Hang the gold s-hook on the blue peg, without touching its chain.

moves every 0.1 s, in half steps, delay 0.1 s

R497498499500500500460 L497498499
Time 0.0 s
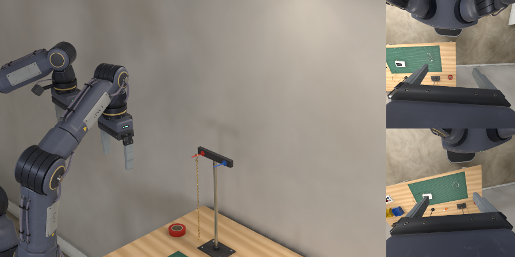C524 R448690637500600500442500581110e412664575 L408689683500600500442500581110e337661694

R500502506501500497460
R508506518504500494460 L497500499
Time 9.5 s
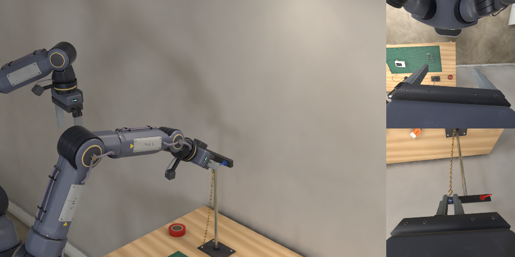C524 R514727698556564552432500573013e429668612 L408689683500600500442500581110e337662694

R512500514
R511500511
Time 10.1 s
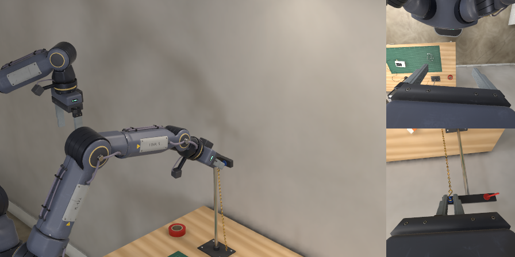C524 R518728701556564552432500573013e432671616 L408689683500600500442500581110e337662694

hold
R497498499500500500523
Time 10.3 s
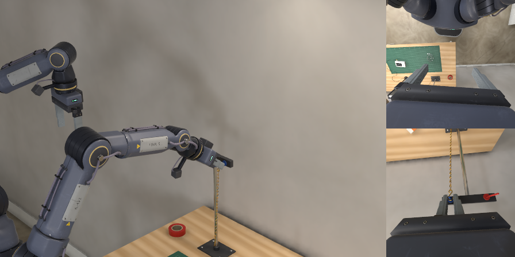C524 R518728701556564552432500573013e432671616 L408689683500600500442500581110e337662694

hold
hold
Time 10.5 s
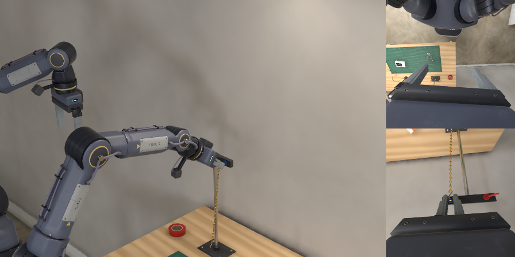C524 R518728701556564552432500573013e432671616 L408689683500600500442500581110e337662694

hold
hold
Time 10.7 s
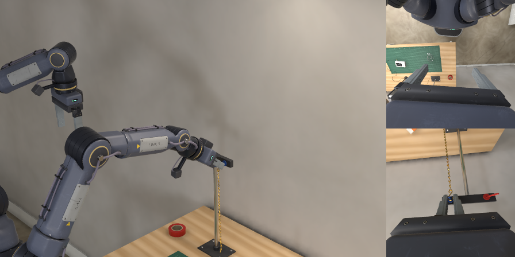C524 R518728701556564552432500573014e432671616 L408689683500600500442500581110e337662694

hold
R497496497
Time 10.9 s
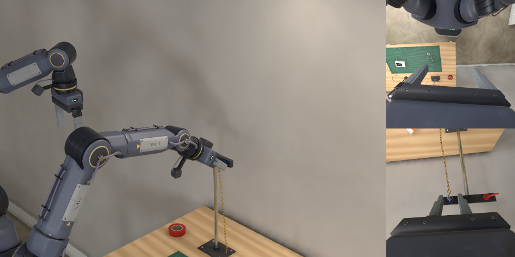C524 R518728702556564552432500573036e432671616 L408689683500600500442500581110e337662694

R486484486
R472466473
